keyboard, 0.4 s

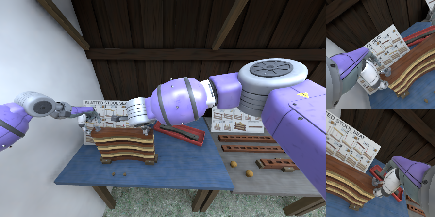R -73 354 382, -1 99 14, 10 -14 98, 32, tips 15 14 124, 15 79 125, 6 43 74, -10 40 66. L -333 356 393, 10 99 4, -20 6 -98, 36, tips 15 -11 124, 15 -82 125, 6 -44 74, -10 -40 66. Base. Head 2 33. Camera 1449, 0 55 84, 100 0 0

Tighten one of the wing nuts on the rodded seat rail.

R> d3 f6 s13 i6 q3 l2 L> a5 f17 s4 k3 q8 l2
